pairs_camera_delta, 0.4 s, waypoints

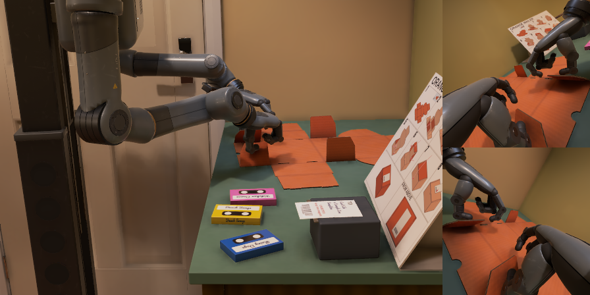R 119 -2 1639, 16 81 56, 82 -43 38, 23, tips 22 20 107, 27 75 109, 6 43 75, -13 40 67. L 110 -48 1770, 21 98 1, -86 18 48, 23, tips 22 -20 107, 26 -75 109, 6 -44 75, -13 -40 67. Base. Camera 544, -4 -95 -31

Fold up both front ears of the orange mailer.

R: position x=+3 y=+29 z=+26 rotation rx=+0.0 ry=+3.0 rz=+11.5 grip=+3 thumb thumb_x=-3 thumb_y=-2 thumb_z=+1 index index_x=+0 index_y=+0 index_z=+0 middle middle_x=+0 middle_y=+0 middle_z=+0 ring ring_x=+0 ring_y=+0 ring_z=+0 | L: position x=+6 y=+42 z=-7 rotation rx=-1.0 ry=-9.9 rz=+8.4 grip=+3 thumb thumb_x=-3 thumb_y=+3 thumb_z=+1 index index_x=+0 index_y=+0 index_z=+0 middle middle_x=+0 middle_y=+0 middle_z=+0 ring ring_x=+0 ring_y=+0 ring_z=+0 | base forward=+0 left=+0 turn_left=+0.0
